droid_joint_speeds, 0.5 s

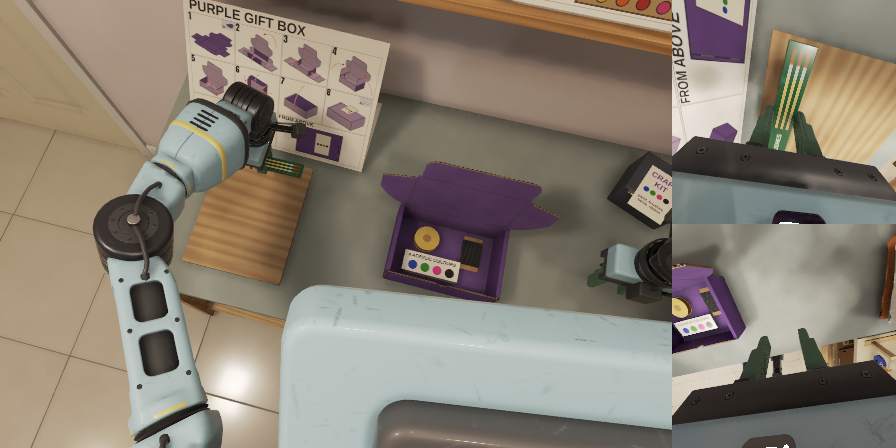R joints 133 46 -118 105 102 -76 53, 485 -254 211, -1 -1 -100, 1 -100 1, 40. L joints 107 43 -108 57 99 -71 -75, 600 419 75, 0 0 -100, -100 -3 0, 29. Torso joints 453. Base. Camera 214 151 977, 31 8 -95, 27 -96 0

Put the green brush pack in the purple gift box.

[0.00, 0.00, 0.00, 0.00, 0.00, 0.00, 0.00, 0.64, 0.26, 0.10, -0.10, 1.04, -0.19, -0.01, 0.94, 1.00, -0.001, 0.000, 0.000, 0.000]
